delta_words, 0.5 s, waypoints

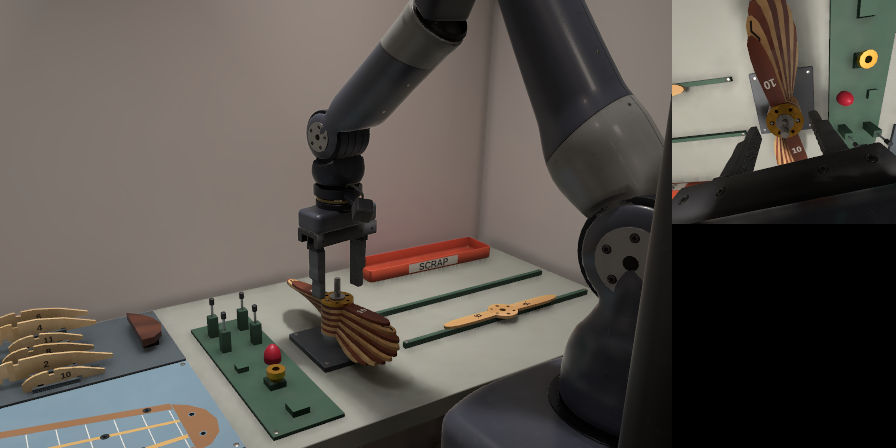R 2 371 876, 0 100 0, -77 0 -64, 62. Base. Camera 476, 0 30 95, 100 0 0

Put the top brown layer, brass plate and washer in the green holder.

R left 1 down 18 away 1 tipaway 0 B500500500
